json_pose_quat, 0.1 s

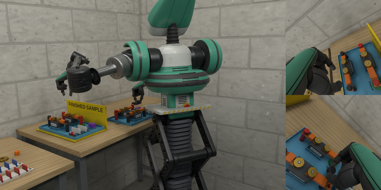R 384 57 120, 1 0 -100, 81 58 1, 6, tips 15 32 124, 15 61 125, 6 45 63, -11 42 56, -22 42 51. L 310 502 225, 0 0 -100, -71 -71 0, 17, tips 15 -24 124, 15 -69 125, 7 -44 74, -10 -40 66, -22 -39 59. Base. Camera -1193 642 502, 91 -36 -20, -37 -93 -3
{"right": {"position": [0.384, 0.057, 0.120], "rotation": [0.006, 0.457, 0.889, 0.003], "gripper": 0.006, "thumb": [0.015, 0.032, 0.124], "index": [0.015, 0.061, 0.125], "middle": [0.006, 0.045, 0.063], "ring": [-0.011, 0.042, 0.056], "little": [-0.022, 0.042, 0.051]}, "left": {"position": [0.310, 0.502, 0.225], "rotation": [0.002, 0.924, -0.383, 0.000], "gripper": 0.017, "thumb": [0.015, -0.024, 0.124], "index": [0.015, -0.069, 0.125], "middle": [0.007, -0.044, 0.074], "ring": [-0.010, -0.040, 0.066], "little": [-0.022, -0.039, 0.059]}, "base": [0.000, 0.000, 0.000]}

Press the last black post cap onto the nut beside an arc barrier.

{"right": {"position": [0.389, 0.021, 0.106], "rotation": [0.006, 0.490, 0.872, -0.003], "gripper": 0.000, "thumb": [0.017, 0.049, 0.118], "index": [0.019, 0.046, 0.119], "middle": [0.006, 0.045, 0.062], "ring": [-0.010, 0.042, 0.056], "little": [-0.021, 0.042, 0.051]}, "left": {"index": [0.015, -0.069, 0.126], "middle": [0.006, -0.044, 0.074], "little": [-0.021, -0.039, 0.059]}}
